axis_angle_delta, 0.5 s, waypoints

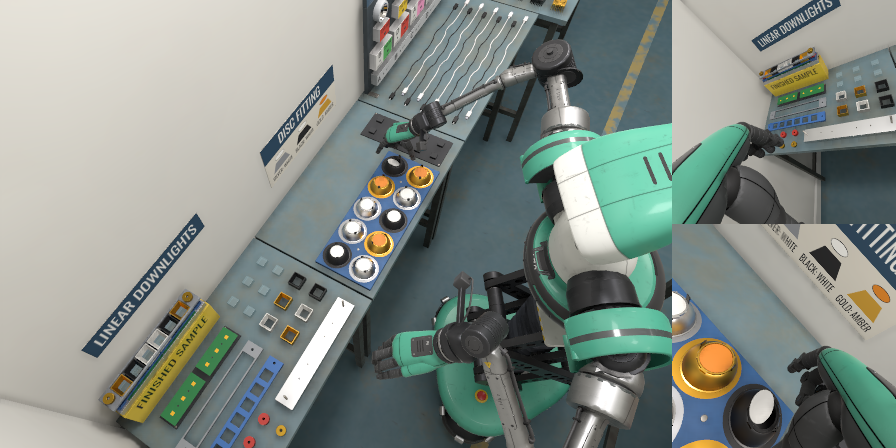R 394 -516 77, 1 -1 -100, 97 -25 1, 71, tips 15 -12 123, 15 105 124, 6 43 74, -10 40 66, -21 39 60. L 413 220 386, 0 0 -100, -100 0 0, 96, tips 15 12 123, 21 -106 124, 4 -106 125, -13 -107 122, -28 -104 102. Base. Camera 488 451 1318, 7 -49 -87, -100 -2 -7

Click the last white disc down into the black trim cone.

right position: 0.0 0.2 -0.5; rotation: 0.58 -0.43 -0.69 12.6; gripper: 4.5; thumb: 0.0 1.8 -0.3; index: 0.0 -2.1 -0.7; middle: 0.0 0.0 0.0; little: 0.0 0.0 0.0
left position: 0.0 0.0 0.0
base: 0.0 0.0 0.0
